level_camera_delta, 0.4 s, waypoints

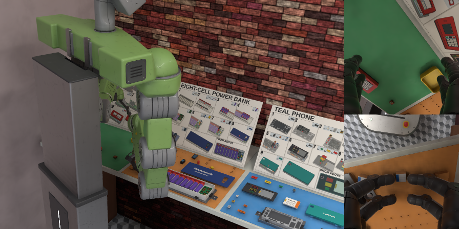R -77 1023 1496, 9 99 11, -75 -1 66, 17, tips 18 -17 131, 18 16 130, -18 16 130, -18 -17 131. L -244 919 1811, 0 100 -1, 96 0 29, 126, tips 18 74 147, 18 -74 147, -18 -74 147, -18 74 147. Base. Camera 1029, 2 45 90, 100 -4 0

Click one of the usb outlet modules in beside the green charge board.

R500500500499498500488t500506500i500494500m500494500r500506500 L500500500500500500500 B500500500
